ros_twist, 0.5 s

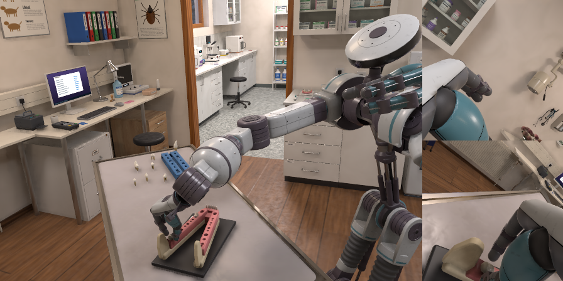R 852 111 82, -12 -17 -98, 61 -79 6, 10, tips 22 37 154, 23 78 155, 9 55 80. L 548 583 599, 91 -35 -22, -39 -91 -17, 119, tips 21 14 152, 30 -130 154, 6 -130 154. Base. Camera 939 1097 740, -22 -92 -33, -97 25 -5

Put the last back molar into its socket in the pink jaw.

right_twist: {linear: {x: 0.001, y: -0.084, z: 0.073}, angular: {x: -0.04, y: 0.04, z: 0.13}}
right_gripper: {position: 0.013}
right_thumb: {thumb_x: 0.000, thumb_y: 0.000, thumb_z: 0.000}
right_index: {index_x: 0.000, index_y: 0.000, index_z: 0.000}
right_middle: {middle_x: 0.000, middle_y: 0.000, middle_z: 0.015}
left_twist: {linear: {x: 0.000, y: 0.000, z: 0.000}, angular: {x: 0.00, y: 0.00, z: 0.00}}
left_gripper: {position: 0.119}
left_thumb: {thumb_x: 0.000, thumb_y: 0.000, thumb_z: 0.000}
left_index: {index_x: 0.000, index_y: 0.000, index_z: 0.000}
left_middle: {middle_x: 0.000, middle_y: 0.000, middle_z: 0.000}
cmd_vel: {linear: {x: 0.000, y: 0.000}, angular: {z: 0.000}}
